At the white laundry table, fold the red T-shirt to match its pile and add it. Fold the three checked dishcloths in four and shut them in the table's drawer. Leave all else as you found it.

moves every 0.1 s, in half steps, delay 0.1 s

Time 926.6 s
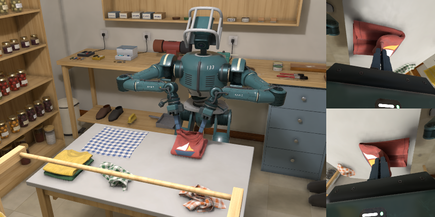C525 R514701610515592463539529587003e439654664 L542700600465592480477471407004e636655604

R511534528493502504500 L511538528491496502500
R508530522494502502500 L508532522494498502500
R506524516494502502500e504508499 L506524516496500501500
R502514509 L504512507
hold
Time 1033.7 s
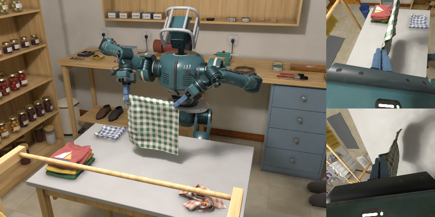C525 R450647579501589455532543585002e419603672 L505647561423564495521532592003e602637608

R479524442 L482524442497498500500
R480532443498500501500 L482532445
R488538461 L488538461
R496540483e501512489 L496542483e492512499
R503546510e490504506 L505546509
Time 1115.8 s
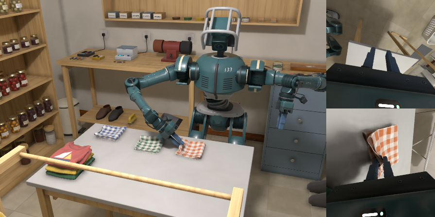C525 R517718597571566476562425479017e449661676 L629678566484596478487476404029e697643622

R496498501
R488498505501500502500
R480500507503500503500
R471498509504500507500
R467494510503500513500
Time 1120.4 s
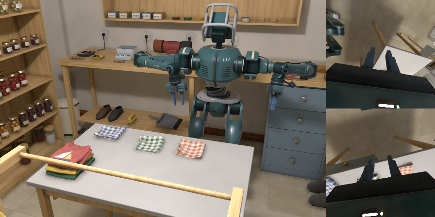C525 R516686657513599495594486468036e459633717 L636678619484596478487476404029e704643675

R454522520487500509500
R444530524483500511503
R435536526480500514500
R431540527478502514503
R428544527478502514500
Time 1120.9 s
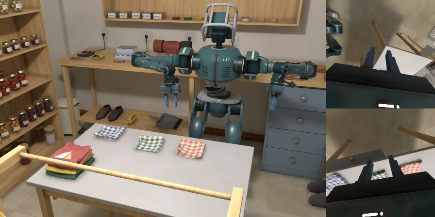C525 R500694664502598479595491470045e453639735 L636678619484596478487476404029e704643675

R431546524478502514503
R433548523476502515500
R434548522476502515504
R435550519478502514500
R434552514476502512503
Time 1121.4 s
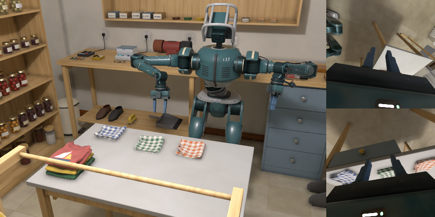C525 R484706670491591460595497470052e451646757 L636678619484596478487476404029e704643675

R437556512476502512500
R441558511476504512500
R447558506475502511500
R453560500475500511500
R461558491477500509500
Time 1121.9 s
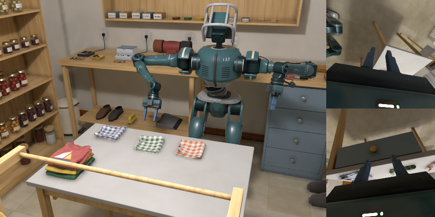C525 R469721672481579442595499468055e453649768 L636678619484596478487476404029e704643675

R469554482478500508500
R475544480482500507500
R483534483488500505500
R491518489494500502500
hold
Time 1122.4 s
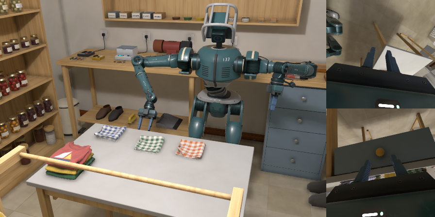C525 R462733668476567430595500468055e452652763 L636678619484596478487476404029e704643675

hold
hold
hold
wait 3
Re504508505
hold
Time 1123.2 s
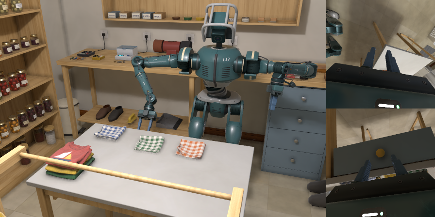C525 R462733668476567430595500468055e452653763 L636678619484596478487476404029e704643675

R500502503499500498500e505510512
Re503510510
hold
Re505512506
hold
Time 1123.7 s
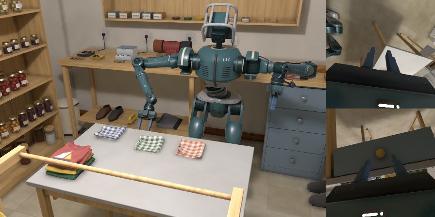C525 R461733668477567429595500468055e453655765 L636678619484596478487476404029e704643675

Re504512507
hold
Re505514509
hold
R500504503500502500500e505516512
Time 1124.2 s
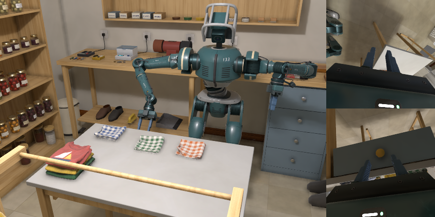C525 R462733668477567430595500469055e454657767 L636678619484596478487476404029e704643675

R499500498e505518512
Re506518513
R497498500e508518512
Re508518512
Re509522513
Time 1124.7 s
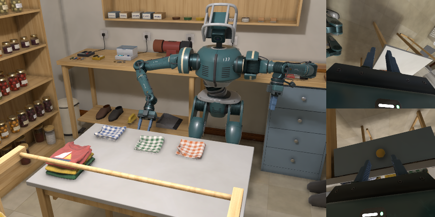C525 R462733668477567430595500468055e455662771 L636678619484596478487476404029e704643675

Re511526517
R498500501e514530520
Re518538521
Re522544523
Re528550524
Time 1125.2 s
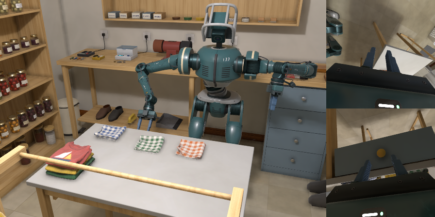C525 R462733668477567429595500469055e459671776 L636678619484596478487476404029e704643675

R498500501e532554522
R498500501500502500500e537558521
R498500501e538556517
Re526536509
hold
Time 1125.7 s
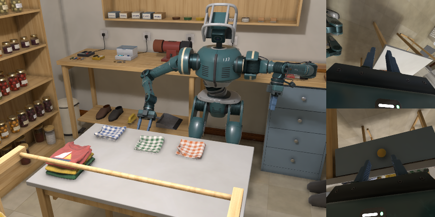C525 R461733668477567430595500468055e468684781 L636678619484596478487476404029e704643675

hold
R494516481497500503495
R489532465493500504500
R485540458491500502500
R485536460491500502496
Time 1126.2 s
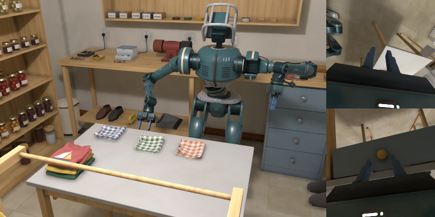C525 R460738663475564427595500468050e471691776 L636678619484596478487476404029e704643675

R488528468
R493518480
R495510488
R496506493
R499504496
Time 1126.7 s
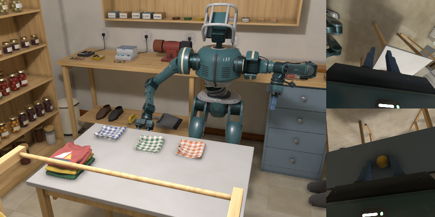C525 R457743657475562426595500468046e473695771 L636678619484596478487476404029e704643675

R500502497500500500497
R500500500
R500500500500500500460
R500500500500500500460
R494500502498500501465
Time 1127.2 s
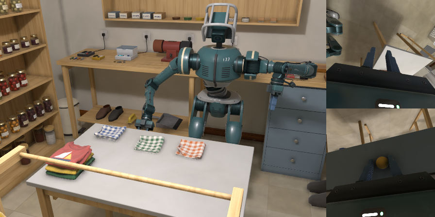C525 R458744656476562425595499468032e473696771 L636678619484596478487476404029e704643675

hold
R491500502501500502500
hold
hold
hold
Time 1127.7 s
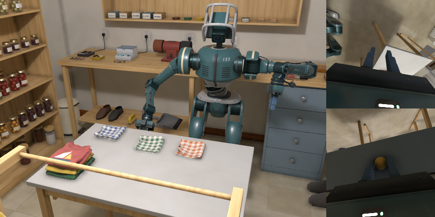C525 R458744656476562425595499468032e473696771 L636678619484596478487476404029e704643675

R492500506
R493500511
R496500517
R497500524
R500500531
R503500537
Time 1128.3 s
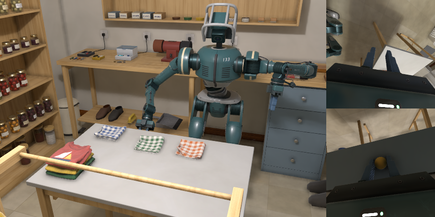C525 R459744658476561425595499468032e474696773 L636678618484596478487476404029e704643675

R504500541
R504500541
R500500531
hold
hold
